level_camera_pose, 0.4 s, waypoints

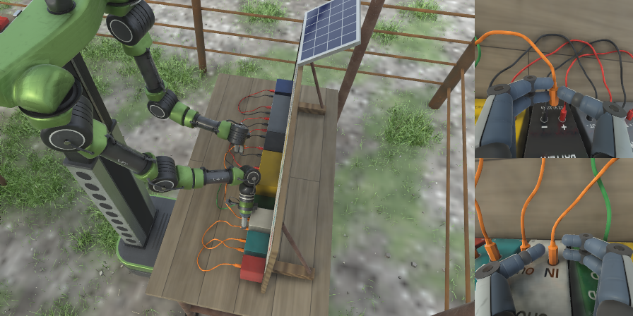R 39 1347 586, -2 99 -10, 13 10 99, 23, tips 0 -21 130, 12 19 131, -12 20 131. L 21 1306 941, 0 99 10, 17 -10 98, 6, tips 0 13 127, 12 -9 130, -12 -11 131. Base. Camera 2248, 0 83 56, 100 0 0
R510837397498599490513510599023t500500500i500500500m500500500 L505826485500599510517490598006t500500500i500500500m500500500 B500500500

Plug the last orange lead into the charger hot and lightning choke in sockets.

R504828396501600492524507597025t500499500i500501500m500501500 L505826485501599510517490598000t500492496i500507496m500508496
